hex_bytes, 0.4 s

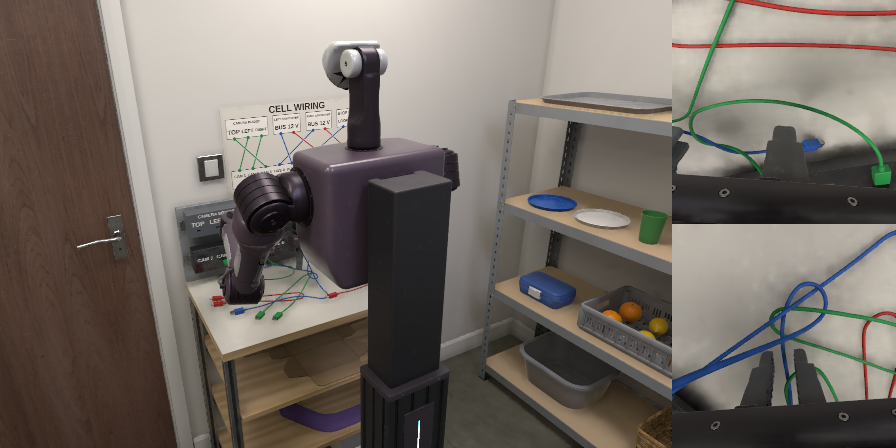R -141 733 1499, -10 99 0, 1 0 -100, 19. L -268 709 1438, -2 93 37, -100 0 -6, 0. Base. Camera 792, -1 36 93, 100 2 0

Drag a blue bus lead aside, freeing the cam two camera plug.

8158068878047FE7FEFFF7F67E5954800800800FFF800800800
